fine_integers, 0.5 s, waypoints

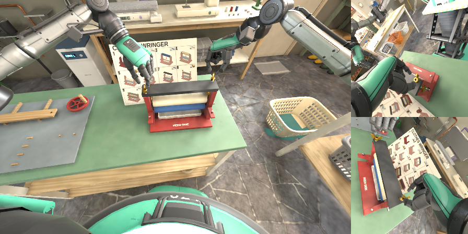R 556 -93 251, 0 -1 -100, 55 84 -1, 10, tips 15 29 124, 15 65 125, 6 44 75, -10 41 66, -21 39 60. L 460 168 250, 0 -1 -100, 39 92 -1, 13, tips 15 -27 124, 15 -67 125, 6 -43 74, -10 -40 66, -21 -39 59. Base. Head 6 50. Camera 113 9 546, 57 7 -82, 11 -99 -1
55594,-9268,25060,-9015,-30091,90,1047,1489,2873,12381,1512,6481,12511,635,4359,7450,-999,4060,6602,-2147,3919,6009,46013,16794,24977,-6327,-30750,118,1268,1528,-2741,12433,1516,-6704,12550,600,-4314,7382,-993,-4035,6600,-2144,-3902,5939,0,0,0,1059,8712

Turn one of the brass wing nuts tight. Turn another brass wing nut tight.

55644,-9382,24442,-9044,-30113,27,1231,1483,2739,12404,1476,6582,12520,629,4356,7468,-1010,4027,6585,-2148,3919,5919,46053,16760,24425,-6311,-30718,80,1262,1514,-2659,12435,1486,-6687,12538,584,-4343,7409,-996,-4041,6591,-2091,-3898,5898,1,0,3,1060,8708
